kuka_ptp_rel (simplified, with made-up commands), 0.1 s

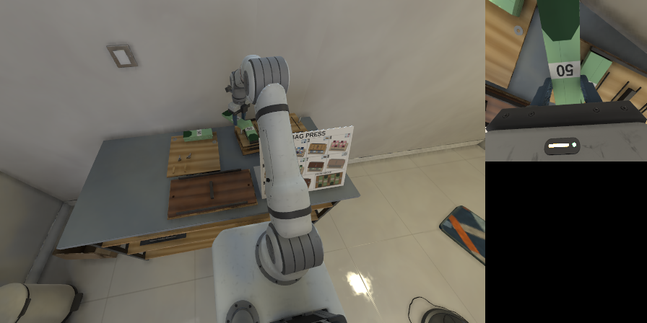R joints -2 47 75 1 57 -33, 714 25 155, 0 1 -100, 57 -82 -1, 50. Torso joints 482. Base. Head -10 53. Camera -3 137 755, 59 -11 -80, -18 -98 0

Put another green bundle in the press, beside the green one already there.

PTP_REL {A1 2.16, A2 -0.56, A3 1.54, A4 0.12, A5 -0.88, A6 4.48}
GRIP(48.4)
